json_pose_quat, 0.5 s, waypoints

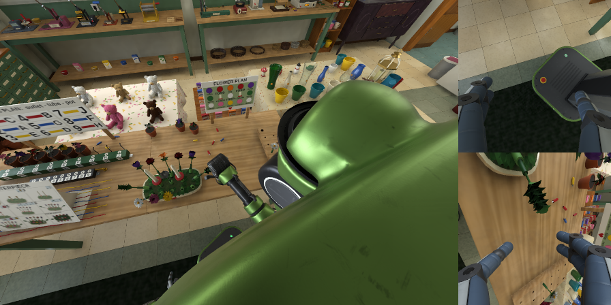R 403 -274 1021, 48 -33 -81, 73 -37 58, 69, tips 0 -43 145, 12 43 146, -12 43 146. L 159 230 707, 30 -34 -89, -78 -62 -3, 126, tips 0 75 145, 12 -74 147, -12 -74 147. Base. Head -42 57. Camera 98 -62 1811, 40 -35 -85, -67 -75 0
{"right": {"position": [0.403, -0.274, 1.021], "rotation": [0.280, 0.817, 0.487, 0.127], "gripper": 0.069, "thumb": [0.000, -0.043, 0.145], "index": [0.012, 0.043, 0.146], "middle": [-0.012, 0.043, 0.146]}, "left": {"position": [0.159, 0.230, 0.707], "rotation": [0.090, 0.873, -0.427, 0.217], "gripper": 0.126, "thumb": [0.000, 0.075, 0.145], "index": [0.012, -0.074, 0.147], "middle": [-0.012, -0.074, 0.147]}, "base": [0.000, 0.000, 0.000], "head": [-0.729, 1.000]}

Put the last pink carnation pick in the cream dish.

{"right": {"position": [0.337, -0.477, 1.014], "rotation": [0.261, 0.759, 0.594, 0.051], "thumb": [0.000, -0.044, 0.145], "middle": [-0.012, 0.043, 0.147]}}
